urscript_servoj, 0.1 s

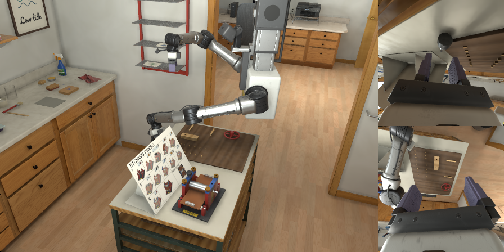R joints 122 21 -99 79 -61 98 -123, 544 -87 500, 0 0 -100, 0 -100 0, 94. L joints 77 4 -108 42 86 -101 -15, 599 146 65, -33 47 -82, -82 -57 0, 39. Torso joints 548. Base. Camera 345 1841 1195, 4 -86 -50, -100 -5 1
servoj([2.1277, 0.3716, -1.7350, 1.3798, -1.0715, 1.7139, -2.1408]) # right
rq_move(0) # right
servoj([1.3372, 0.0700, -1.8914, 0.7354, 1.5005, -1.7666, -0.2633]) # left
rq_move(149) # left
set_torso([0.548])
set_base([0.000, 0.000, 0.0000])

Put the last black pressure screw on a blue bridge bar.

servoj([2.1270, 0.3721, -1.7354, 1.3808, -1.0718, 1.7132, -2.1402]) # right
servoj([1.3324, 0.0647, -1.8878, 0.7160, 1.5050, -1.7673, -0.2822]) # left
set_base([0.000, 0.000, 0.0002])
